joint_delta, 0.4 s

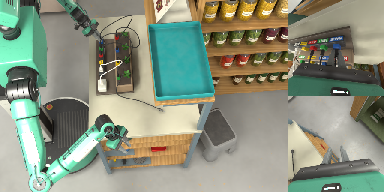R joints 2 59 0 126 39 -98 -119, 485 -477 202, 38 -27 -89, -58 -82 1, 28. L joints -13 81 -31 130 30 -25 32, 409 320 76, 54 -39 -75, 57 82 -2, 11. Torso joints 717. Base. Camera 512 -987 1649, 6 47 -88, 99 -15 -1

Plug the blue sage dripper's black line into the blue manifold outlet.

R496501503502500501501500 L499502502504497496505489 B500500500
